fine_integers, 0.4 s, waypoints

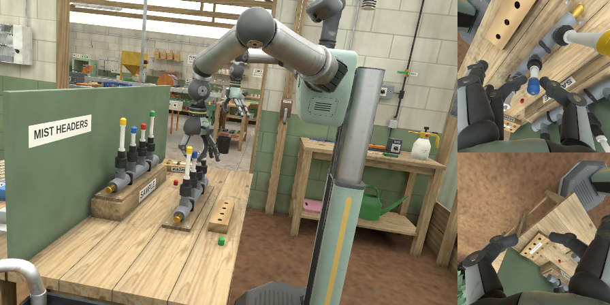R 435 -401 283, 1 0 -100, -78 62 0, 47, tips 0 -33 129, 23 103 129, 0 31 130, -23 103 129. L 470 283 193, -3 -2 -100, 78 62 -3, 20, tips 0 19 143, 23 -80 144, 0 -19 146, -23 -79 144. Base. Camera 238 1387 483, 10 -97 -22, -98 -13 12
43539,-40059,28336,-13619,28243,-8,4699,0,-3346,12886,2303,10277,12896,0,3123,13048,-2303,10271,12886,46985,28270,19303,-13614,-28141,415,2004,0,1889,14327,2303,-8003,14372,0,-1885,14607,-2303,-7944,14380,0,0,0

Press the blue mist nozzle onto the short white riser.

43594,-40053,28293,-13621,28246,-2,4692,0,-3336,12895,2303,10284,12888,0,3133,13038,-2303,10279,12878,47057,28215,13407,-13859,-28102,106,5207,0,3580,14499,2303,-10143,12992,0,-3368,14604,-2303,-10178,13024,2,-7,-3
